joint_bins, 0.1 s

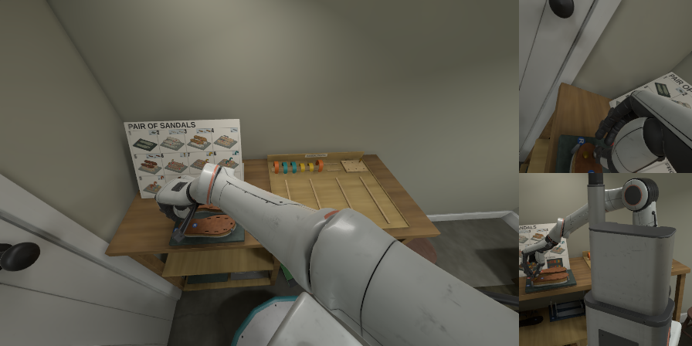R joints -83 4 114 38 29 -66, 38 603 872, -6 16 -98, -29 94 17, 11, tips 23 51 176, 34 84 179, 9 83 178, -14 57 94, -31 55 85. Torso joints 321. Base. Head 43 46. Camera -2 209 1389, 51 47 -72, 68 -73 0

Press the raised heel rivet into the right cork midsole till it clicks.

129 125 126 118 133 136 38 128 128 128 128 128 128 128 128 128 128 128 128 128 128 128 128 128 128 128 128 128
